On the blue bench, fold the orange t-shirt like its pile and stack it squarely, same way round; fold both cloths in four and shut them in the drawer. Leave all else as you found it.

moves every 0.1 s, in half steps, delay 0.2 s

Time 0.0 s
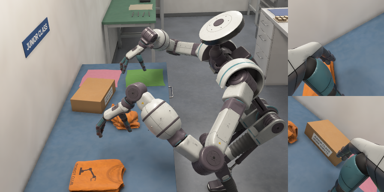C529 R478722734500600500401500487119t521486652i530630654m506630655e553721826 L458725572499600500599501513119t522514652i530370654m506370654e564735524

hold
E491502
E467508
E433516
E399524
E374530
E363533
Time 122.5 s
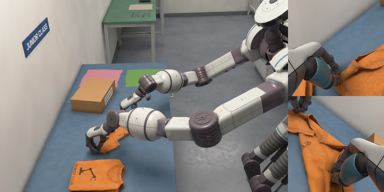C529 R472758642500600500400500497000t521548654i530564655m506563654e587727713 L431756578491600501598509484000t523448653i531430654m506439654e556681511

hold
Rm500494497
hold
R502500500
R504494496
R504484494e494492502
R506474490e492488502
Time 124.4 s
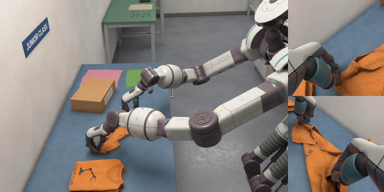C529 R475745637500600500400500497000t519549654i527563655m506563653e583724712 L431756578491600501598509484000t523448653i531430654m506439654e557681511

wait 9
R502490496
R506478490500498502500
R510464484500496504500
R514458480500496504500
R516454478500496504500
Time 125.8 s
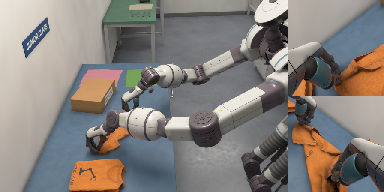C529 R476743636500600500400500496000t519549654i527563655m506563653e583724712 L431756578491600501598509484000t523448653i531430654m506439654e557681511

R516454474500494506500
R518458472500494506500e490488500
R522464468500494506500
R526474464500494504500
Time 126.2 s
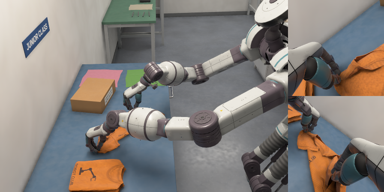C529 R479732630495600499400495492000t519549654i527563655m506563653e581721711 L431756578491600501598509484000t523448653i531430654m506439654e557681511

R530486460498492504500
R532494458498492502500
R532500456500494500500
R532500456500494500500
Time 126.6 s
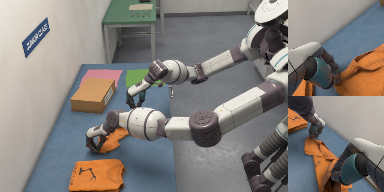C529 R484727624492600499401491488000t519549654i527563655m506563653e580722710 L431756578491600501598509484000t523448653i531430654m506439654e557681511

R532502458500494500500
R532502458
R534500456500496498500
R534502458500494498500
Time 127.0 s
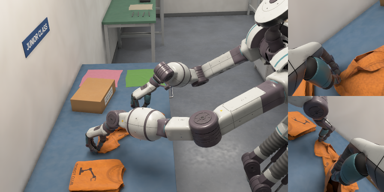C529 R491727615491600498402491484000t519549654i527563655m506563654e580724706 L431756578491600501598509484000t523448653i531430654m506439654e557681511

R534502458500494500500e496504486
R534504458500494500500
R534502460500494500500
R536504460500494498500
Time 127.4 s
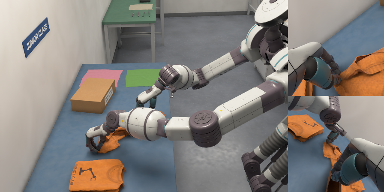C529 R498728605492600498402491480000t519549654i527563655m506563654e580726702 L431756578491600501598509484000t523448653i531430654m506439654e557681511

R534506460500494498500
R534510460500496496500
R534516462502496496500
R532524464502496496500
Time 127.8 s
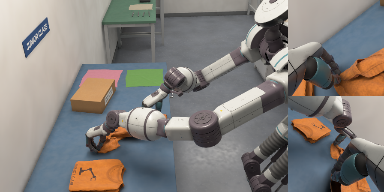C529 R506729596492600498403492476000t519549654i527563655m506563654e579728696 L431756578491600501598509484000t523448653i531430654m506439654e557681511

R530528464502496496500
R530532468500496496500
R528534470500496496500
R528536472500496496500e510512490
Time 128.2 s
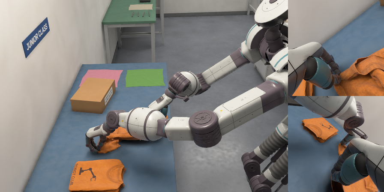C529 R512734588495600499404495473000t519550654i527563655m506563654e581731691 L431756578491600501598509484000t523448653i531430654m506439654e557681511

R526538472502496496500
R526540476502496498500
R524540476500496498500
R522536480500498498500
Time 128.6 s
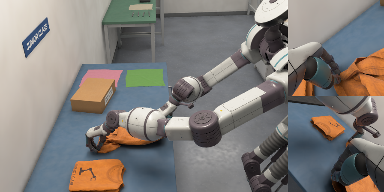C529 R518741583498600499404498471000t519550654i527563655m506563654e582733689 L431756578491600501598509484000t523448653i531430654m506439654e557681511

R518532482500498496500
R514526486
R510518490
R506510496500498500500
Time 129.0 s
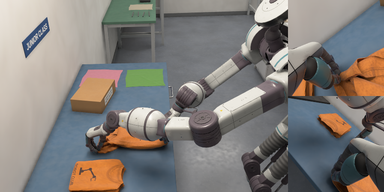C529 R522748578500600500405499469000t519550654i527563655m506563654e585737687 L431756578491600501598509484000t523448653i531430654m506439654e557681511

hold
hold
hold
hold
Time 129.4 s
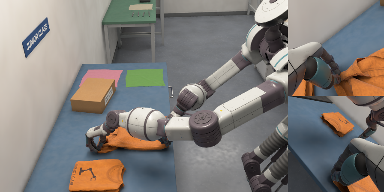C529 R524751577500600500405500468000t519550654i527563655m506563654e586738687 L431756578491600501598509484000t523448653i531430654m506439654e557681511

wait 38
R504508496
R508516494
R510520492
R508520492
R508516494
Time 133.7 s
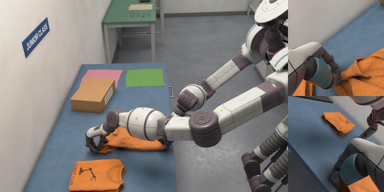C529 R524753576500600500405500468000t519550654i527563655m506564654e587739686 L431756578491600501598509484000t523448653i531430654m506439654e557681511

R506512496
R502506498
hold
hold
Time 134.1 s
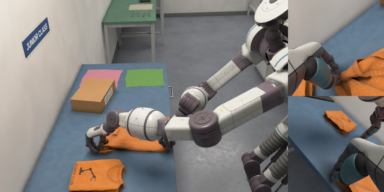C529 R526756575500600500405500468000t519550654i527563655m506564654e589740686 L431756578491600501598509484000t523448653i531430654m506439654e557681511

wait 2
Rt505525490i501483493m501495497
Rt504507496i502497498m500506499
Rt503490499i502518502m500519501
Rt504481500i503519500m500523501
Rt503476500i502525499m500519501
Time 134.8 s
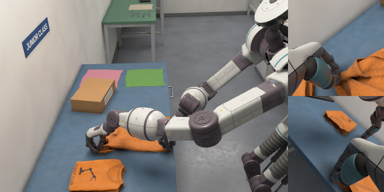C529 R526756575500600500405500468000t518549653i527564655m506566653e589741686 L431756578491600501598509484000t523448653i531430654m506439654e557681511

Rt500484501i501515499m500509500
Rt500494500i501507500
hold
hold
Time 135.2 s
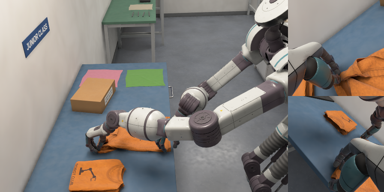C529 R526756575500600500405500468041t521527653i530589654m506588654e589741686 L431756578491600501598509484000t523448653i531430654m506439654e557681511

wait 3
R500482500t500497500i500503500m500503500e488492498
R500462500t500495500i500505500m500505500e480486496
R496436500500502500500e472478488
R490424506500504500500e468472486
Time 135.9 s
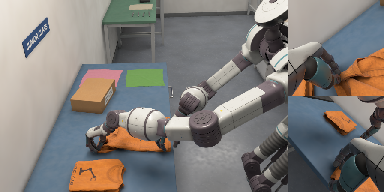C529 R526752575500600499405500468045t522525653i530591655m506591654e587739686 L431756578491600501598509484000t523448653i531430654m506439654e557681511

R476426522502506500500
R462438540502508500500
R452452554500508498500
R446460560500508500500
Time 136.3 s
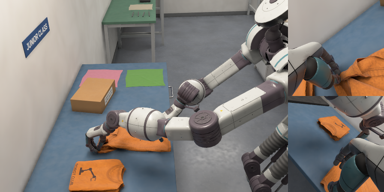C529 R523739578500600500404500471050t522523653i530593655m506593654e582735684 L431756578491600501598509484000t523448653i531430654m506439654e557681511

R444468562500508500500
R444472562500508500500
R444478564500506500500e490476540
R442480564500506500500e490474540
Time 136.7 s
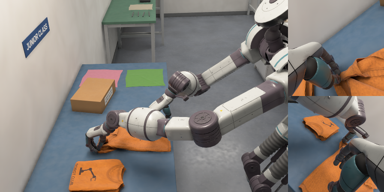C529 R510730592500600500403500477050t522523653i530593655m506593654e578729691 L431756578491600501598509484000t523448653i531430654m506439654e557681511

R442482566500506500500
R442486564500506500500
R440492564500508500500
R438492562500508502500
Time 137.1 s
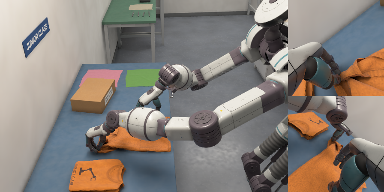C529 R500727605501600500402500481050t522523653i530593655m506593654e577725698 L431756578491600501598509484000t523448653i531430654m506439654e557681511

R436496562500508502500
R436498562500508500500
R434500560500508500500
R434502558500508502500e492478518
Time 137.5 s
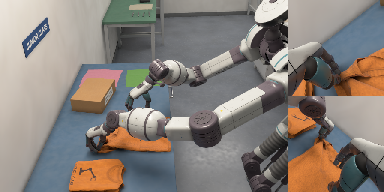C529 R487726618500600500401500486050t522523653i530593655m506593654e577722703 L431756578491600501598509484000t523448653i531430654m506439654e557681511

R434502558500508502500
R432500558500508502500
R432504556500508502500
R430506554500508502500
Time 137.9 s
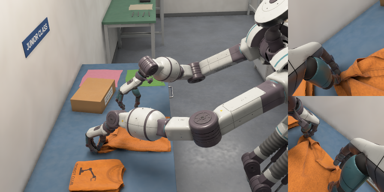C529 R471726632501600499400501493050t521523653i530593655m506593654e574716707 L431756578491600501598509484000t523448653i531430654m506439654e557681511

R430508552500508502500
R432508552500508502500
R438510546502508502500
R446510540502506502500
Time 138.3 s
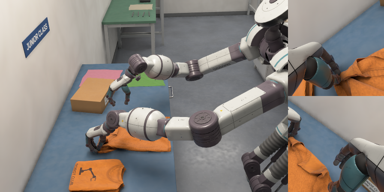C529 R458728642501600499400501497050t521523653i530593655m506593654e572713707 L431756578491600501598509484000t523448653i531430654m506439654e557681511

R458510528500504502500
R472506520500504502500
R486502510
hold
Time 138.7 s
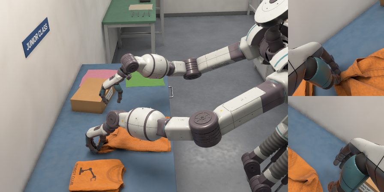C529 R448730650501600499400501501050t521523653i530593655m506593654e569710705 L431756578491600501598509484000t523448653i531430654m506439654e557681511

R500500500
hold
R500500498t500501500i500499500m500499500e500496506
R502504490
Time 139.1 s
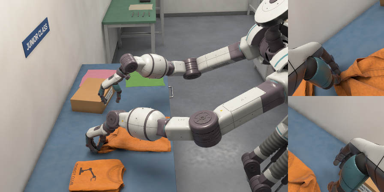C529 R447730651500600500400500502050t521523653i530593655m506593654e568709705 L431756578491600501598509484000t523448653i531430654m506439654e557681511

R506506480
R510512468500498498500
R510516460
R510522456500498498500
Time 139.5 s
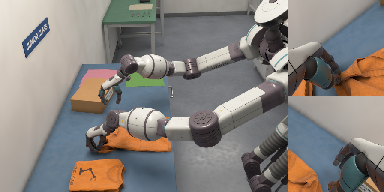C529 R447731649500600500400500502048t522524653i530592655m506592654e568709704 L431756578491600501598509484000t523448653i531430654m506439654e557681511

R512524458500498498500
R510526462500498496500
R510528462
R508534464500498498500
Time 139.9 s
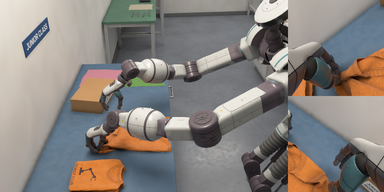C529 R450735640502600500400502501048t522524653i530592655m506592654e568711700 L431756578491600501598509484000t523448653i531430654m506439654e557681511

R508538470500498498500
R506542478500498496500
R502546486500498496500
R500548494
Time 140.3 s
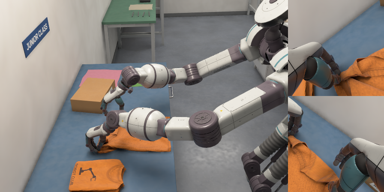C529 R451743633504600500400504499048t522524653i530592655m506592654e568714695 L431756578491600501598509484000t523448653i531430654m506439654e557681511

R500548496500498498500e506510498
R500544498
R500538500500498500500
R500530500
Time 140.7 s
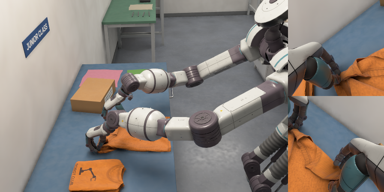C529 R452753631507600500400507498048t522524653i530592655m506592654e569717693 L431756578491600501598509484000t523448653i531430654m506439654e556681511

R500520500
R500508500500500500500
R500504500
hold
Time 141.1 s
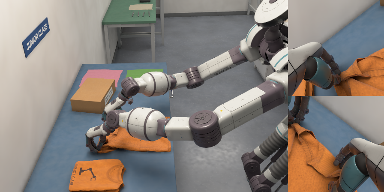C529 R452758631507600500400507497048t522524653i530592655m506592654e570719693 L431756578491600501598509484000t523448653i531430654m506439654e557681511

hold
Rt500501500i500498500m500499500
Rt500504500i500494500m500495500
hold
Rt500504500i500494500m500495500
Rt500503500i500494500m500495500
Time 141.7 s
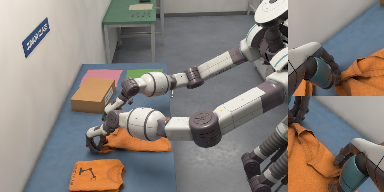C529 R452758631507600500400507497046t522525653i530590655m506591654e570719693 L431756578491600501598509484000t523448653i531430654m506439654e557681511

Rt500503500i500494500m500495500
Rt500503500i500494500m500495500
Rt500504500i500494500m500495500
Rt499504500i500494500m500495500
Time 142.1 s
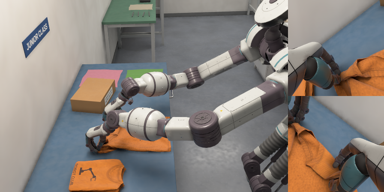C529 R452758631507600500400507497033t522529653i530582655m506584654e570719693 L431756578491600501598509484000t523448653i531430654m506439654e557681511

Rt499504500i500494500m500495500
Rt500504500i500493499m500495500
Rt500504500i500493499m500495500
Rt500505500i500494500m500495500
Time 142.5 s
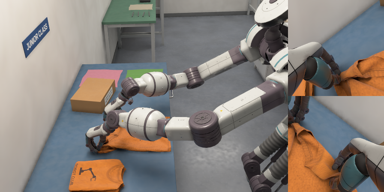C529 R452758631507600500400507497024t521533653i530576655m506578654e570719693 L431756578491600501598509484000t523448653i531430654m506439654e557681511

Rt500505500i500496500m500495500
Rt500505500i500495500m500495500
Rt500505500i500494500m500495500
Rt500505500m500495500
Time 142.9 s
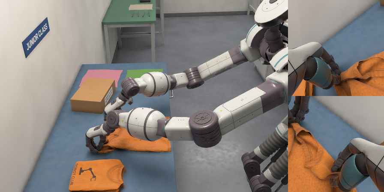C529 R452758631507600500400507497011t521539653i530568655m506572654e570719693 L431756578491600501598509484000t523448653i531430654m506439654e557681511

Rt500505500i500494499m500495500
Rt500505500m500495500
Rt500506500m500494500
Rt500507499
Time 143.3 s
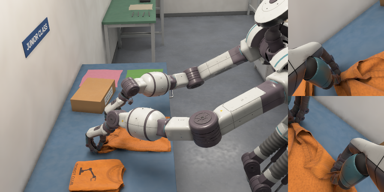C529 R452758631507600500400507497001t522543653i530563655m506567655e570719693 L431756578491600501598509484000t523448653i531430654m506439654e557681511

Rt500508498i499494498m500497499
Rt501518494i499487495m501494496
Rt502527490i498481492m501491495
Rt503529489i498480492m501491495
hold
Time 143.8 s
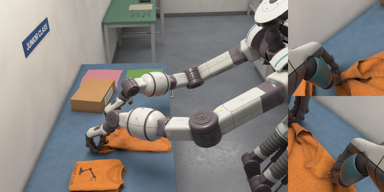C529 R452758631507600500400507497000t522545654i530563655m506563655e570719693 L431756578491600501598509484000t523448653i531430654m506439654e557681511

hold
hold
Ri493485494
hold
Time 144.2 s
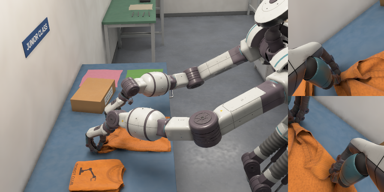C529 R452758631507600500400507497000t522545654i535559654m506561654e570719693 L431756578491600501598509484000t523448653i531430654m506439654e557681511

Ri493487494
Rt503528489
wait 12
R498490500
R496480502500500502500
R494468502500500504500
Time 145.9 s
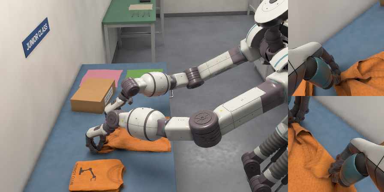C529 R452758631507600500400507497000t521546654i537559654m506561654e570719693 L431756578491600501598509484000t523448653i531430654m506439654e557681511

R496464504500500504500
R494460504500500504500
R494460504500500504500
R494462504500500504500
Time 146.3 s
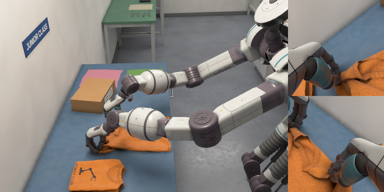C529 R451752632504600500400504497000t521546654i537559654m506561654e570717693 L431756578491600501598509484000t523448653i531430654m506439654e557681511

R494468504500500504500
R496476504500500504500
R498482502
hold
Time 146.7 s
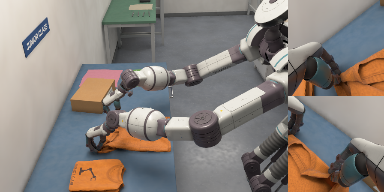C529 R449745632501600500400501497000t521546654i537559654m506561654e569715695 L431756578491600501598509484000t523448653i531430654m506439654e557681511

hold
hold
R498500500
hold
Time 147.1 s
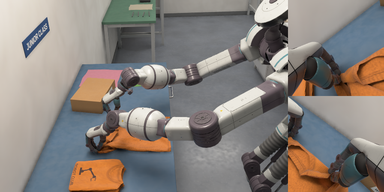C529 R449742633500600500400500497000t521546654i537559654m506561654e568715695 L431756578491600501598509484000t523448653i531430654m506439654e557681511

hold
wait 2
R498494506500500502500 L506486498e502486488
R496488512500498504500e502494516 L512468496500502502500e506480476
R494478520498496508500e504492524 L520446494500502504500e512474462
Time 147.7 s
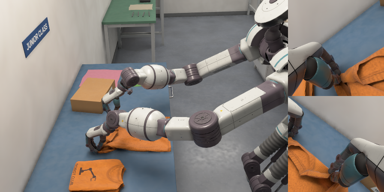C529 R449742633500600500400500497000t521546654i537559654m506561654e568715695 L431756578491600501598509484000t523448653i531430654m506439654e557680510

R492474522498496510500 L528434496502502504500e518472454
R494472524500496510500 L532426494502504504500e518468452
R498466520500496510500 L536430496500504504500e518470454
R500460512498494510500 L536430500500504504500e520472456
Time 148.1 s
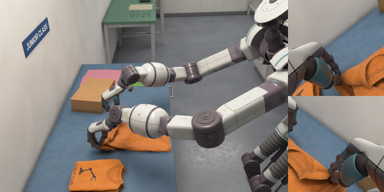C529 R447739636495600499400495495000t521546654i537559654m506561654e569714699 L435746577489599502598511483000t523448653i531430654m506439654e559676504

R506462510498494508500 L540432502502504504500e522476456
R514456508498494510500 L544434504502504506500e524476456
R526452506498494510500 L548436504502504506500e528478456
R536448508498494510500 L552438506502504506500e528480458
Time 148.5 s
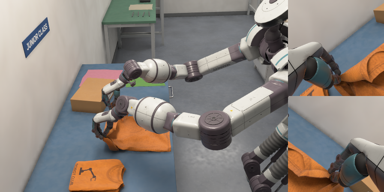C529 R447731639488599499401488491000t521547654i537559654m506561654e570713704 L443731576485599503597516480000t523448653i531430654m506439654e563670494

R542444508498494510500 L552440506502504506500e528480460
R550448510498494508500 L554446506502504506500e528482462
R554446510498494508500 L554446506502502506500e528482464
R554444510498494508500 L554446508502504506500e526484468
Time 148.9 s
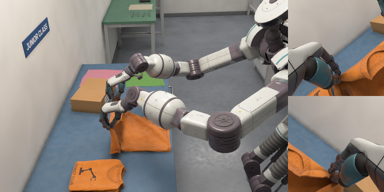C529 R453720641481598497403480487000t521547654i537559654m506561654e574713711 L453718577479598505595521478000t523448653i531430654m506439654e569666484

R556444510498494506500 L552448508502504506500e524484470
R556446510498494506500 L550450506502504506500e524484472
R556448508500494506500 L550452506502504506500e524484474
R556444508500494508500 L550448506502502506500e524482474
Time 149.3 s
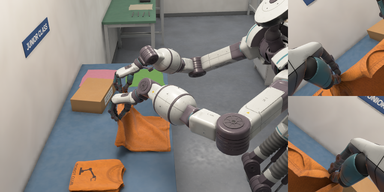C529 R465708642474596495405474483000t521547654i537559654m506561654e579713719 L464706579474596507593527476000t523448653i531430654m506439654e575663477

R556442510498494508500 L552448506502502506500
R554442508498494506500 L550444506502504506500
R550440508498494508500 L550440506502504508500
R548442506498496508500 L550440504502504508500
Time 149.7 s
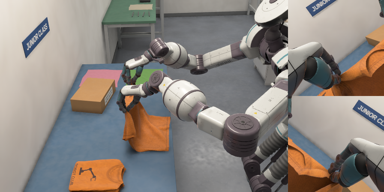C529 R477696644468595493408467479000t521547654i537559654m506561654e584712727 L475696580469595509591532475000t523448653i531430654m506439654e580660471

R548442508496496508500 L550442504502504508500e524478478
R548438506496496508500 L550438504502504508500e524474478
R548440506498498506500 L550438504504504508500e524478480
R548440506498498506500 L550438504504502508500e524482480
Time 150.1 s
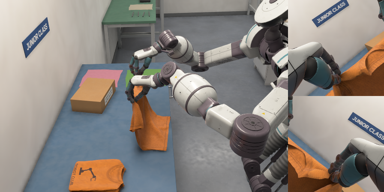C529 R488682645461592489411460477000t521547654i537559654m506561654e587709733 L487681581462592512588540473000t523448653i531430654m506439654e586655465

R548438504498496508500 L548438504502502508500e520482484
R548436504498496508500 L548440502502504508500e522482484
R548438506498496508500 L548440502502504508500e522482484
R548438504496498508500 L546436502504504508500e522476486
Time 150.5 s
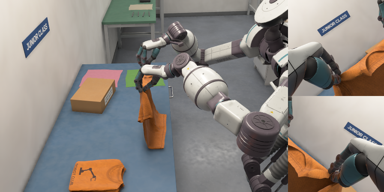C529 R497670646457589487414455476000t521547654i537559654m506561654e587707736 L496669582457589514585545472000t523448653i531430654m506439654e590652462

R548438502496498508500 L546438502504504508500
R548438502498496508500 L546438502502504508500
R546438502498496508500 L546440502502502508500
R542444504498498508500 L542444502502502506500
